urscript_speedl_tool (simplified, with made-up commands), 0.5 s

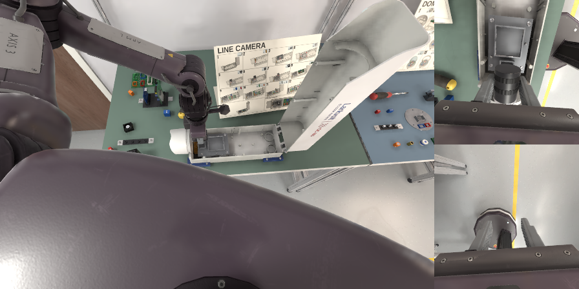R 525 546 -191, 0 100 -1, 18 0 -98, 50. L -63 619 313, 0 100 0, 8 0 -100, 41. Base. Head 20 66. Camera 1599, 0 91 41, 100 0 0

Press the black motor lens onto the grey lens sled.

right: speedl(in_tool([0.000, 0.000, 0.000, 0.00, 0.00, 0.00]), a=5)
right: rq_move(138)
left: speedl(in_tool([0.001, 0.002, 0.037, 0.00, 0.00, 0.00]), a=5)
left: rq_move(182)
set_base([0.000, 0.000, 0.000])
set_head([0.00, 0.00])
